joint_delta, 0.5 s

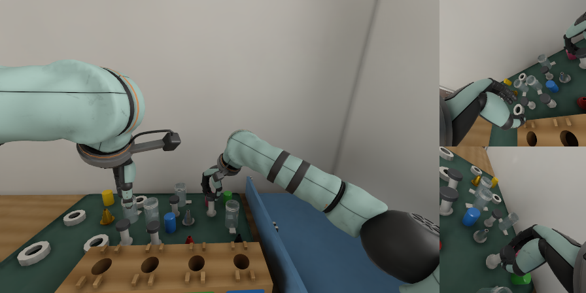R joints 111 40 -58 66 104 -85 39, 702 -25 951, 0 0 -100, 80 60 0, 24, tips 13 22 104, 17 59 105, 3 58 104. L joints 148 64 -95 103 130 -115 132, 560 143 1047, 0 -1 -100, -88 -48 1, 30, tips 13 -20 104, 18 -61 105, 4 -64 105. Torso joints 97. Base. Head -5 -3. Camera 279 -7 1234, 95 -9 -29, -8 -100 3

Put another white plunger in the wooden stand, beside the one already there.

R521568559683661418466487t501507499i500493499m501499500 L408486434450400541576510t500506501i500495501m499498500 B500500500
